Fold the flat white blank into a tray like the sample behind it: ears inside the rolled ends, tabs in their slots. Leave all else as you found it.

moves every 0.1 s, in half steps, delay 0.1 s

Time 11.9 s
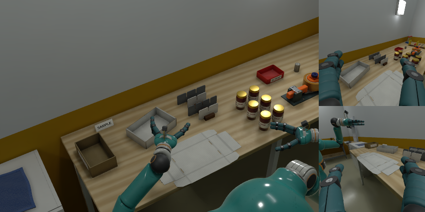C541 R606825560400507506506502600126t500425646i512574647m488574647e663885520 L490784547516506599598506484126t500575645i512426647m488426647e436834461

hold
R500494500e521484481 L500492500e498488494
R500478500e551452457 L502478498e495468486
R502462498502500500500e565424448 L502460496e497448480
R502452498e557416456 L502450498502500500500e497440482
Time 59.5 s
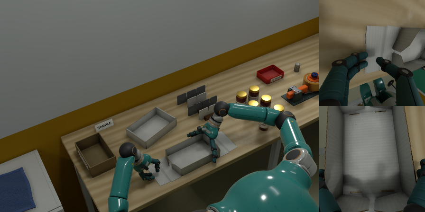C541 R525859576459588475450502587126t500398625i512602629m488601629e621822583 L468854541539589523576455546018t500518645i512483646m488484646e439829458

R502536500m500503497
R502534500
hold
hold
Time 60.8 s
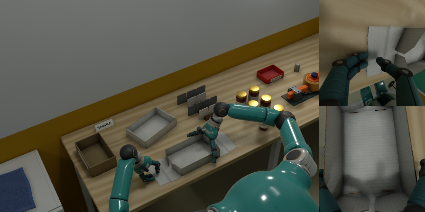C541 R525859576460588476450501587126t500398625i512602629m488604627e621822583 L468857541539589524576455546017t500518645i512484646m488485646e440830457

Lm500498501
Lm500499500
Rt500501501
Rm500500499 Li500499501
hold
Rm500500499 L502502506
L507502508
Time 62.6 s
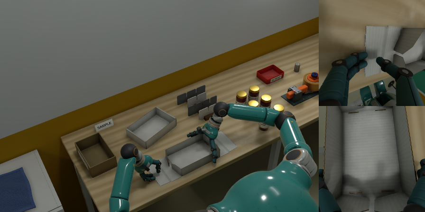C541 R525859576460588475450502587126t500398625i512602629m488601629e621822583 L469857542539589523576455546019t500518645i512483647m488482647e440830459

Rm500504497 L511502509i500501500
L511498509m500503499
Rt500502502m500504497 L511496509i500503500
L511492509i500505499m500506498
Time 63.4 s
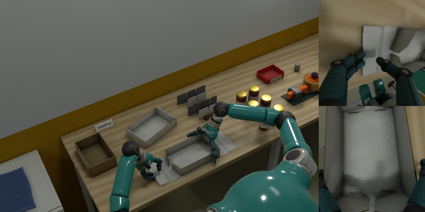C541 R525859576460588476450502587126t500398625i512602629m488605626e621822583 L471854543538590523577456547024t500518645i512477648m488477648e440828460

Rm500498502 L529480518i500513496m500514496
Rm500498501 L536484524i500514496m500516496
L538494528i500514496m500516495
L536514530505504492500i500514496m500516496
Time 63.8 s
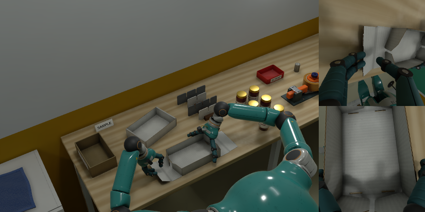C541 R525859576460588476450502587126t500398625i512602629m488603628e622822583 L473848544537590523577457547023t500518645i512479647m488478647e440826464

L528536526505504488500i500508499
R498530496 L511548515505500488500i500497503m500498503
Rm500502498 L500550506503498490500i500488507m500489506
Rm500503498 L500534504505500492500i500489504m500489505
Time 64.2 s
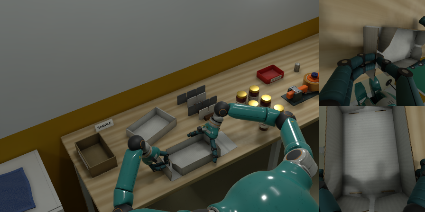C541 R525859577460588475450502587126t500398625i512602629m488600630e621822583 L479852548543587525575451544005t500519645i512496642m488497642e442830466

L507522508506500494500t500499500i500491503m500490504
Rm500503498 L515512511504500496500m500492503
Rt500503502m500501499 L519506513i500496501m500495502
R498528496 L517506511i500498501m500497501
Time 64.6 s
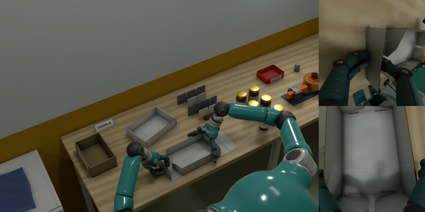C541 R525859576460588476450502587126t500398625i512602629m488604627e621822583 L480856549546584528573446543018t500518645i512484646m488483647e443833464

Rt500503503m500499501
Li500502500m500501500
Li500503500m500503500
Rm500498501 L509506507i500504499
Rm500498502 L509500507i500505499m500504500
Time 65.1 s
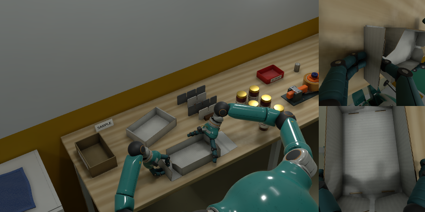C541 R525859576460588475450501587126t500398625i512602629m488604627e622822583 L480856550546584528573446543022t500518645i512480647m488480647e443833465

L509494507
Rm500499501 L509488507i500506499m500506499
L506482506502500496500i500508498
L506478506504500494500i500509498m500509498
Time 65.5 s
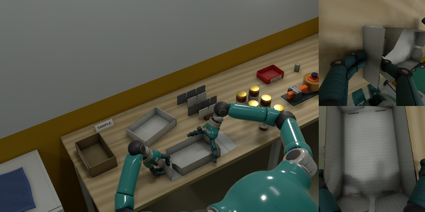C541 R525859576460588475450502587126t500397625i512602629m488604627e622822583 L481855550546584527573446543023t500518646i512478648m488478648e443833465

Rm500497502 L506474506505502490500i500511497m500510497
L508474505509502485500m500511497
L510474507511500481500i500513496m500512496
L517474511511500481500i500514495m500514495
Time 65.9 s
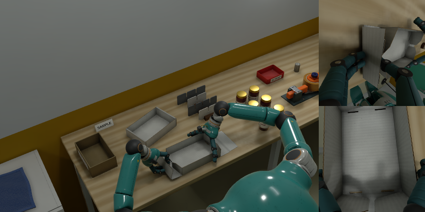C541 R525859577460588475450502587126t500397625i512602629m488602629e622822583 L481851550551581530570441541024t500518646i512477648m488477649e442833464

L521476515511500481500i500516495m500516495
R495530492t500504504 L527478518513502479500i500514495m500514495
R495530492 L533480520515502477500t500495498i500513496m500513496
Rt500505504 L533484520515502477500t500489496i500515495m500516495
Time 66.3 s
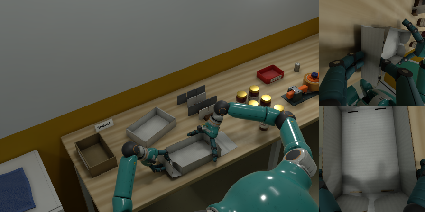C541 R525858577460588474450503587126t500397625i512602629m488601629e622822583 L482847551559573535562432538027t500519646i512475648m488474649e443835463

Rm500501499 L521494513513500477500t500484493i500512496m500512496
R498526496500500502500m500502499 L517496511513500477500t500489496i500507498m500507498
R500528496m500503498 L515496509511500481500t500500501i500502500m500502500
L510496507505500488500t500504502i500499500m500500501
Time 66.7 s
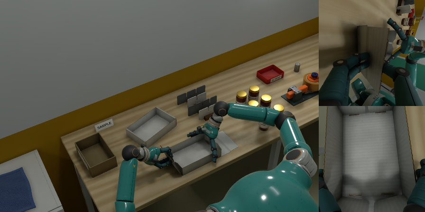C541 R525859576460588474450503587126t500398625i512602629m488601630e621822583 L488844554569559541551419530003t500508641i512488644m488487644e445841462

L498492502t500505502i500499500m500499500
L477478489t500505501i500498500m500498500
L458468477t500504501i500499500m500499500
L444470470t500503501
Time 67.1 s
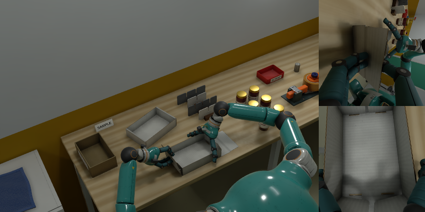C541 R525859576460588474450503586126t500398625i512602629m488603628e621822583 L487842554572555542547416528014t500513644i512482646m488482646e446842461

Rm500499501 L438488466t500498500i500502500m500503500
L438504468498500502500t500503501i500499501m500500501
L448512473i500499501m500499501
Rm500498502 L473510486498500502500e499502490
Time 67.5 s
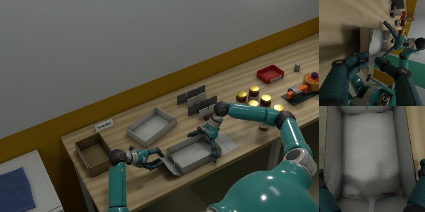C541 R525859576460588475450502586126t500398625i512602629m488604628e621822583 L475838546572555543547416528014t500515645i512484646m488484646e442838455

L492506499
hold
Rt500503503m500497502
hold
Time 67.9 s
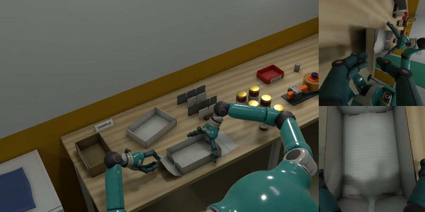C541 R525859576460588475450502587126t500398625i512602629m488602629e621822583 L471839544571556542548417529018t500518645i512483646m488483647e442839453

Rm500497502
L498502504
hold
Rt500504504m500501500
Rm500502499
hold
Rm500499501 L498504502t500498500i500502500m500502500
L494526500500502500500t500495500i500504500m500505500
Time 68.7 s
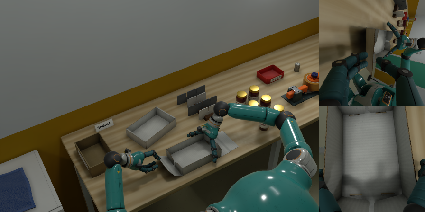C541 R525859576460588475450502586126t500397625i512602629m488604628e621822583 L471839545571556542548417528018t500518645i512483646m488483647e442839453

L488550499i500504500
Rm500498502 L500554504502502496500t500495498i500504499m500504499
L521542515505500492500t500499500i500501500m500501500
Rm500497502 L540526525507500488500t500495499i500503499m500504499
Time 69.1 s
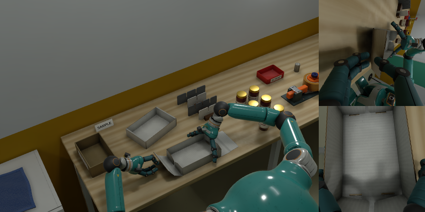C541 R525859576460588475450502586126t500397625i512602629m488604628e621822583 L471847545573555542547416527009t500513645i512487646m488488646e443842452

L548514531507500486500t500489496i500508497m500509497
Rt500505504m500497502 L544500527507500488500t500501501i500500501m500499501
Rt500505505 L535492522505500490500t500505502m500497501
Rt500505505m500501500 L529488520503500492500t500509504
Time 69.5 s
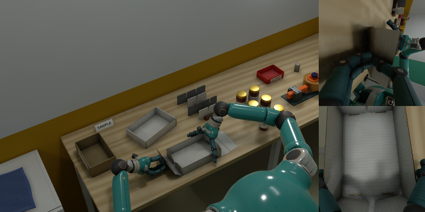C541 R525859576460588475450502586126t500397625i512602629m488600630e621822583 L480850550577545544539411522000t500506643i512492645m488493645e448848455

L529488518504500494500t500507502
Rt500506505m500501500 L525492516
L523496517
L515502513
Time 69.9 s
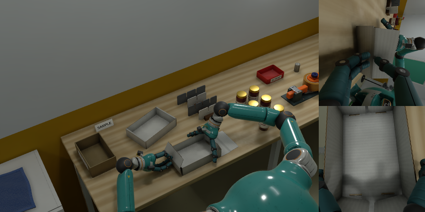C541 R525859576460588475450502586126t500397625i512602629m488605627e621822583 L486847553579541545536409520009t500515646i512488647m488489646e450850458

Rt500506505m500495504 L509510507
L502518502t500499500
Rm500495504 L500522502498500502500
L500522502496500506500t500497499
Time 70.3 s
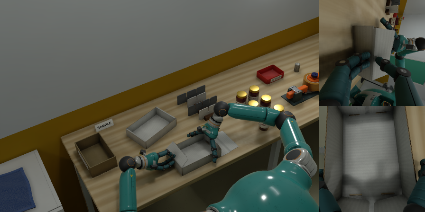C541 R525859576460588475450502586126t500398625i512602629m488603628e621822583 L489848555579541546535409520012t500517646i512488647m488488646e450851459

L500524504495500508500t500495499
L500526504493500509500t500492498
L500530502493500509500t500489497
L500530502493500510500t500486496
